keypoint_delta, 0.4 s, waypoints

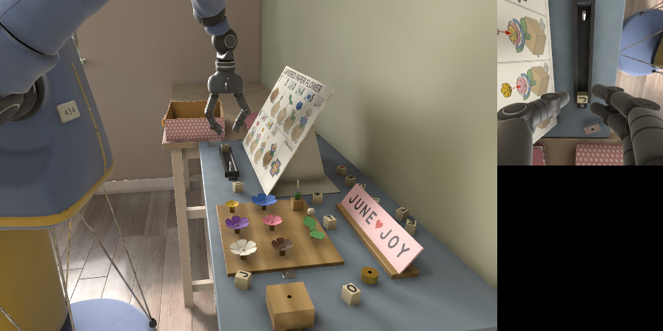R -69 329 1140, 0 100 1, -99 0 -11, 32, tips 0 -28 177, 15 26 178, -15 26 178. Camera 1235, 0 38 93, 100 0 0

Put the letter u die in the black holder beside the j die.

R542485366499501479503501521t500501499i500500500m500500500
